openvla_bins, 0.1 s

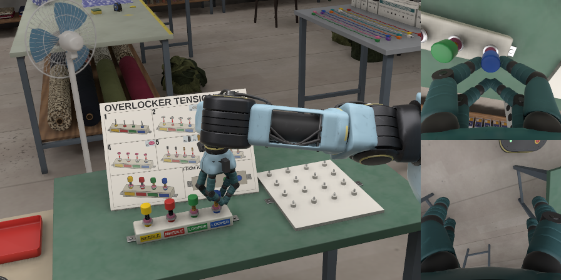R 855 -81 1221, 5 91 42, -100 4 5, 112, tips 19 -66 131, 19 66 131, -19 66 131, -19 -66 131. L 23 144 1299, 6 91 42, 87 -25 42, 17, tips 20 16 131, 19 -17 131, -19 -5 130, -19 4 130. Base. Camera 770, -5 -90 -42

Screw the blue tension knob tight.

128 128 128 128 128 128 255 128 128 128 128 128 128 128 128 128 128 128 128 127 129 128 128 142 134 6 128 128 128 128 128 128 128 128 128 128 128 128 128 128 128
